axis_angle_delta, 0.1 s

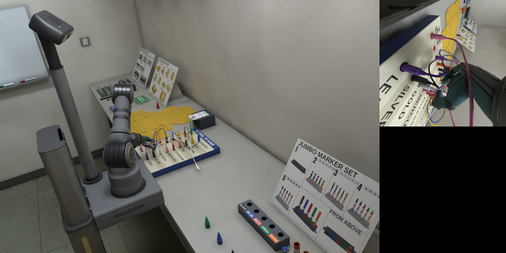R 304 373 96, 72 -26 -65, 34 94 0, 14, tips 14 21 91, 14 58 92, 5 37 62. Base. Camera -79 -1182 981, 32 84 -45, 90 -42 -14

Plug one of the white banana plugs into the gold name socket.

position: -2.0 0.7 6.4; rotation: -0.46 -0.79 0.40 2.5; thumb: 0.0 0.0 0.0; index: -0.1 -0.1 0.0; middle: 0.0 0.0 0.0
base: 0.0 0.0 0.0
